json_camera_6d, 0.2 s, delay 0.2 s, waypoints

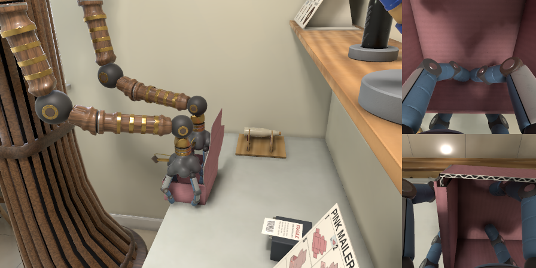R -60 230 1244, 2 91 42, 82 -26 51, 98, tips 0 -59 179, 58 0 179, -1 59 179, -60 -1 179. L -10 144 1420, 2 92 40, -85 23 -48, 12, tips 0 15 169, 13 2 169, -2 -17 171, -17 -3 171. Base. Camera 1490, -2 -92 -40
{"right": {"position": [-0.060, 0.230, 1.244], "rotation": [-0.572, -0.336, 0.748, 0.820, -0.260, 0.510], "gripper": 0.098, "thumb": [0.000, -0.059, 0.179], "index": [0.058, 0.000, 0.179], "middle": [-0.001, 0.059, 0.179], "ring": [-0.060, -0.001, 0.179]}, "left": {"position": [-0.010, 0.144, 1.420], "rotation": [0.530, 0.332, -0.780, -0.848, 0.227, -0.479], "gripper": 0.012, "thumb": [0.000, 0.015, 0.169], "index": [0.013, 0.002, 0.169], "middle": [-0.002, -0.017, 0.171], "ring": [-0.017, -0.003, 0.171]}, "base": [0.000, 0.000, 0.000]}

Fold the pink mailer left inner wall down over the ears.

{"right": {"position": [-0.064, 0.238, 1.246], "rotation": [-0.554, -0.322, 0.768, 0.833, -0.236, 0.501], "gripper": 0.095, "thumb": [0.000, -0.060, 0.179], "index": [0.057, 0.005, 0.181], "middle": [0.000, 0.057, 0.180], "ring": [-0.059, 0.000, 0.179]}, "left": {"position": [-0.008, 0.142, 1.418], "rotation": [0.528, 0.333, -0.781, -0.849, 0.227, -0.477], "gripper": 0.000, "thumb": [0.000, 0.010, 0.168], "index": [0.004, -0.003, 0.165], "middle": [0.002, 0.001, 0.162], "ring": [-0.001, 0.001, 0.162]}, "base": [0.000, 0.000, 0.000]}
